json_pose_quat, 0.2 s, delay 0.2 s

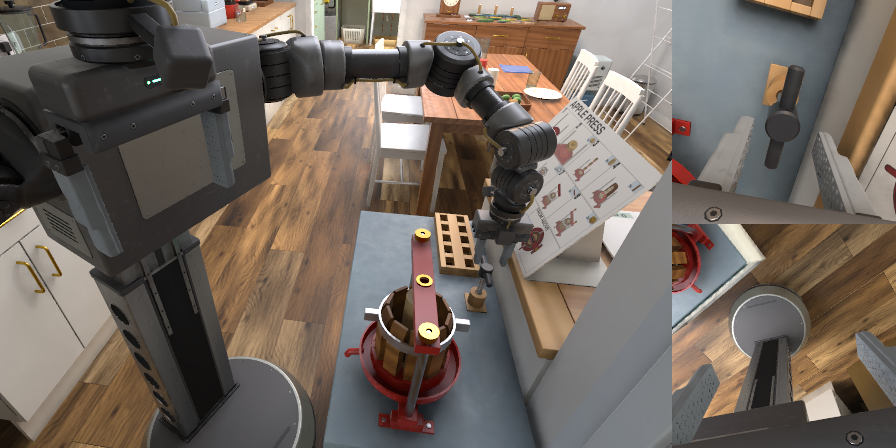R 341 -183 1316, 0 0 -100, 0 -100 0, 110. L 560 415 910, 0 0 -100, 91 42 0, 48. Base. Camera 607 -345 1502, -42 68 -60, 85 53 1
{"right": {"position": [0.341, -0.183, 1.316], "rotation": [0.001, -1.000, 0.000, -0.001], "gripper": 0.110}, "left": {"position": [0.560, 0.415, 0.910], "rotation": [0.001, 0.538, 0.843, 0.001], "gripper": 0.048}, "base": [0.000, 0.000, 0.000]}

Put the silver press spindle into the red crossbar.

{"left": {"position": [0.560, 0.414, 0.889], "rotation": [0.001, 0.539, 0.843, 0.001]}, "base": [0.000, 0.000, 0.001]}
